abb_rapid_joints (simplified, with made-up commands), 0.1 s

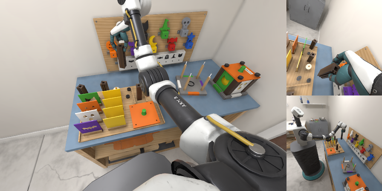R joints 70 8 69 34 -109 -35, 645 -218 318, 0 0 -100, 68 74 0, 27, tips 15 25 124, 24 67 125, 7 67 125, -10 43 56, -22 42 51. Torso joints 346. Base. Head -29 49. Camera 80 -41 641, 55 -31 -78, -48 -88 2
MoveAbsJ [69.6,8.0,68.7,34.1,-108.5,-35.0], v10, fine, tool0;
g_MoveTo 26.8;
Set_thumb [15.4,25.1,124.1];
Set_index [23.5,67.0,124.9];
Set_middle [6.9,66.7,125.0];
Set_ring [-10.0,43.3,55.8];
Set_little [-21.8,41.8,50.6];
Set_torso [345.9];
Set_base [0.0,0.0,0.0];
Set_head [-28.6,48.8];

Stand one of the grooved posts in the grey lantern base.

MoveAbsJ [66.4,13.6,75.0,35.1,-108.9,-28.5], v300, fine, tool0;
g_MoveTo 12.1;
Set_thumb [17.2,44.9,118.2];
Set_index [22.5,58.2,122.4];
Set_middle [6.3,56.7,121.2];
Set_ring [-10.3,42.6,56.1];
Set_little [-21.3,41.4,51.4];
Set_base [-0.1,-0.2,0.0];
Set_head [-28.7,48.6];
